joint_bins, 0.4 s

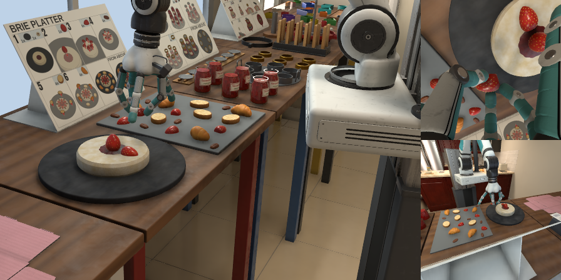R joints 4 23 116 9 36 0, 549 -8 977, 9 8 -99, 98 -18 7, 24, tips 0 -19 147, 106 -34 135, 12 16 146, -12 16 146, -107 -35 133. Torso joints 733. Camera 211 1123 1413, 13 -91 -40, -99 -16 4

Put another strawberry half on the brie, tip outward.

104 129 130 132 119 202 34 128 128 128 128 128 128 128 128 128 128 128 128 128 128 129 128
